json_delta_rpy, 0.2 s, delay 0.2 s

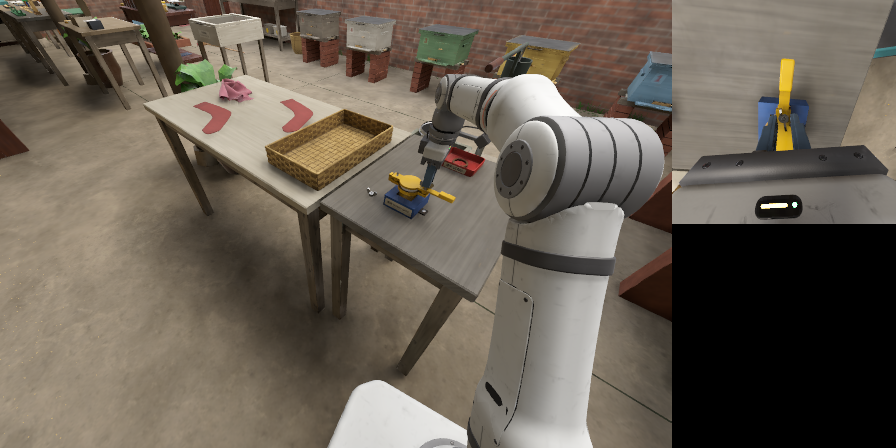R 621 249 113, 0 0 -100, -100 4 0, 18. Base. Camera -6 189 536, 61 34 -72, 49 -87 0

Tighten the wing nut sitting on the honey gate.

{"arm": {"position": {"x": 0.1, "y": -0.1, "z": -0.8}, "grip": 0.00}}
